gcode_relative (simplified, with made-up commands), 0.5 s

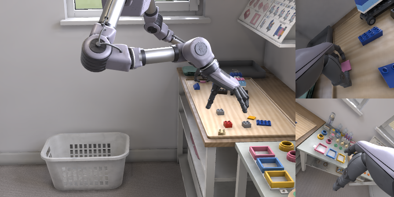R 397 -406 255, 0 0 -100, 100 0 0, 96, tips 15 -12 123, 26 105 124, 5 106 125, -16 106 122, -40 102 103. L 326 657 7, 0 0 -100, -95 -33 0, 23, tips 16 -20 108, 23 -72 110, 5 -43 75, -11 -40 66, -27 -37 59. Base. Camera 307 -1675 732, -13 93 -34, 99 13 -1

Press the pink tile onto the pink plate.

T2 G91 G1 X-0.3 Y0.4 Z-0.1 A0.0 B0.0 C0.0 S15.3
T2 M100 (thumb) -0.1 -6.1 0.0
T2 M100 (index) -0.2 6.2 -0.1
